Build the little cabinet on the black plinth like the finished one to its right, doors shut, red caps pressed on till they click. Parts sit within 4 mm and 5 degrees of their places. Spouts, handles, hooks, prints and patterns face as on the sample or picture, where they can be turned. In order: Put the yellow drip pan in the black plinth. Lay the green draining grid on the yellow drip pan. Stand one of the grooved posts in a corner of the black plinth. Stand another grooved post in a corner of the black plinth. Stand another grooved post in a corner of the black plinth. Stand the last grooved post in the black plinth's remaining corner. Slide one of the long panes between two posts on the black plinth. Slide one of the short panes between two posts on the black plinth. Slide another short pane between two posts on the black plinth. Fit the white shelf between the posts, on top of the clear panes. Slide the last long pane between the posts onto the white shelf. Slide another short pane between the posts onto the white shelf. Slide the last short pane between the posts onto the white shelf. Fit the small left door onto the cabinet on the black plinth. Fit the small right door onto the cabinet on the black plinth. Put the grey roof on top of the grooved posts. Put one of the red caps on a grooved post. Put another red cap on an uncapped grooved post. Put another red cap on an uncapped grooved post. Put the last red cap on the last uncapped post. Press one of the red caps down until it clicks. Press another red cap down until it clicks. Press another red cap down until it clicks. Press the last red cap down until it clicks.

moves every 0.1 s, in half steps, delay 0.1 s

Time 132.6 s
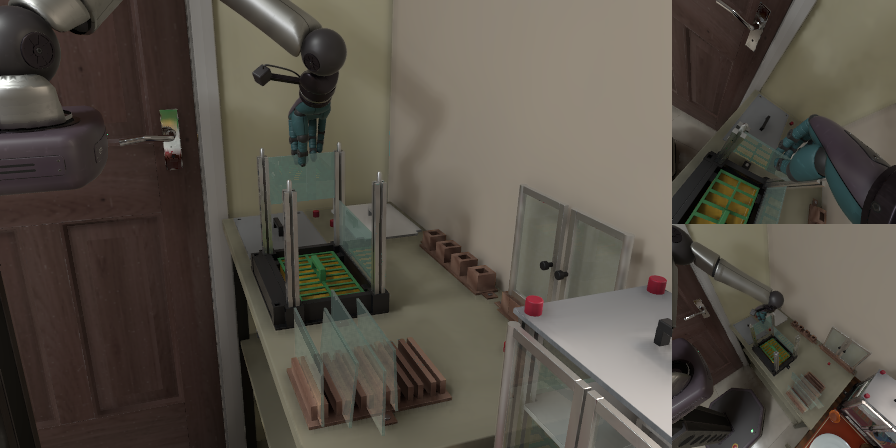C521 R483575526498600499473500596000t515540625i521555626m505556625r487556621l472570609e429474526

R500600496500502500500
R500592496
R498574496
R498552496500500500500
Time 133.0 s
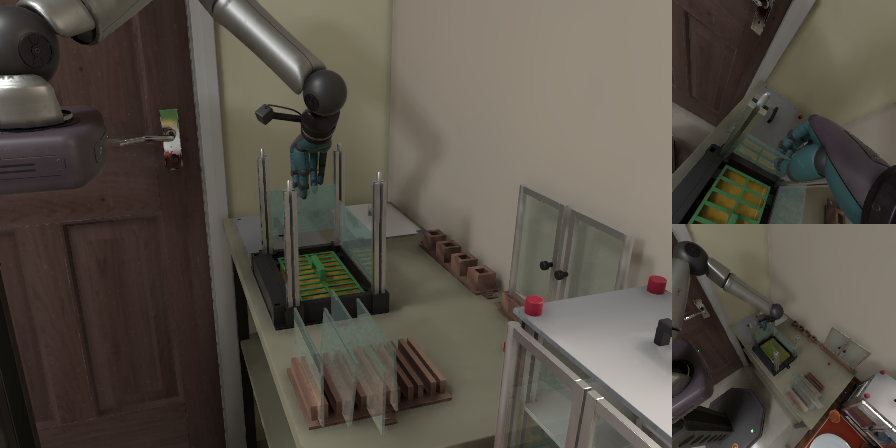C521 R483589526498600499473500596000t515540625i521555626m505556625r487556621l472570609e433482528

R498530498
hold
hold
hold
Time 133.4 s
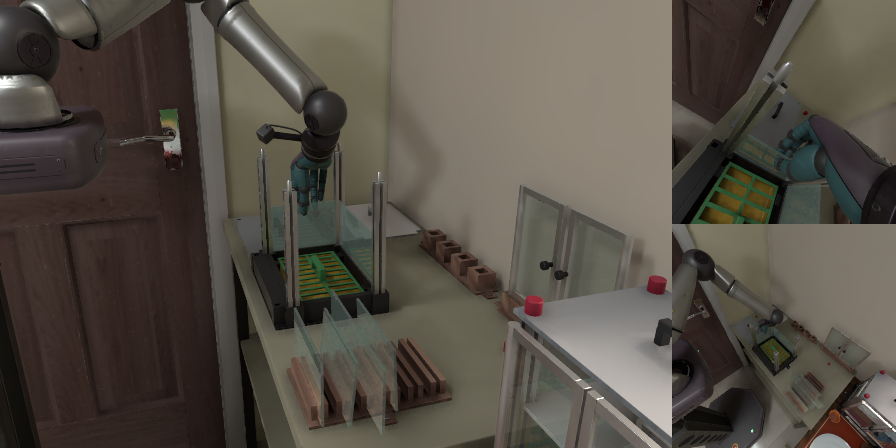C521 R483596526497600499473501596000t515540625i521555626m505556625r487556621l472570609e436487528

Rt499501499i499500500m499500501
Ri499500500m499500500
Rt500499500i500501500m500501500r500501500l500501500
R500496496t500497500i501503500m501503499r500504500l500504500
R498486496t500495500i501505500m501505500r500506500l500506500
R498470496t500493500i500506500m500505500l500504500
R498438496500502500500t500495500m499503501l500498500
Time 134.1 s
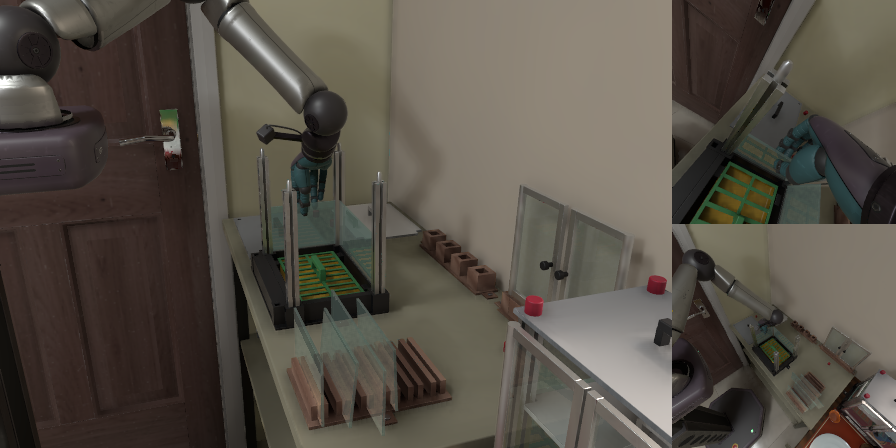C521 R483596525497600499473501596007t515536624i522558626m505559624r487560621l472574609e436487528

R499408494500504500500l500494500
R504380482500514500500l500491500e462424485
R507368467502524500500l501493500e460418478
R515370442502536500500e467420469
